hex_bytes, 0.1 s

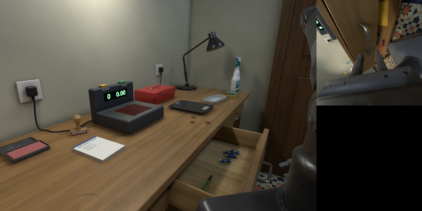R 434 400 547, -86 49 16, 48 87 -11, 34. Camera 480, 0 29 96, 100 0 0

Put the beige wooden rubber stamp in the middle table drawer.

7CB7877E17417CD78EB17
